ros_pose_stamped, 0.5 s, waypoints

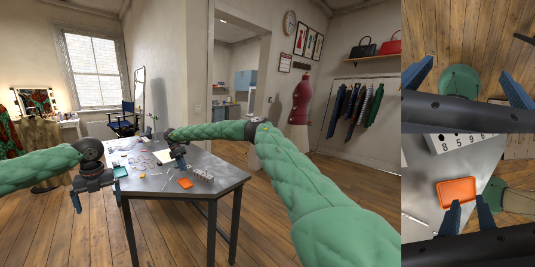R 858 -334 92, -50 -14 -85, -82 -24 52, 26. L 713 54 132, 0 0 -100, 0 -100 0, 110. Camera 147 -47 533, 83 -47 -29, -49 -87 0
right_pose: {position: {x: 0.8576, y: -0.3336, z: 0.0919}, orientation: {x: 0.770, y: -0.579, z: -0.163, w: 0.215}}
right_gripper: {position: 0.0257}
left_pose: {position: {x: 0.7130, y: 0.0544, z: 0.1319}, orientation: {x: -1.000, y: 0.000, z: 0.001, w: 0.001}}
left_gripper: {position: 0.1100}

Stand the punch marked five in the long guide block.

right_pose: {position: {x: 0.8898, y: -0.2632, z: 0.0602}, orientation: {x: 0.889, y: -0.340, z: -0.306, w: -0.017}}
left_pose: {position: {x: 0.7130, y: 0.0545, z: 0.1318}, orientation: {x: -1.000, y: 0.000, z: 0.000, w: 0.001}}
